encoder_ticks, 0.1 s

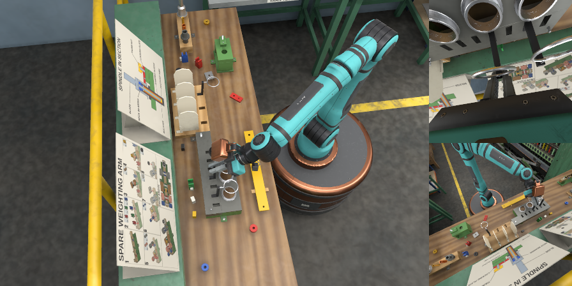R joints -10 -10 119 -54 35 71, 695 8 971, 74 -34 -58, 41 91 1, 11. Camera 975 458 2227, -24 -38 -89, -85 53 0
1934,1932,3399,1432,2441,2851,11

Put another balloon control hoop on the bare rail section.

1934,1933,3405,1423,2436,2861,0
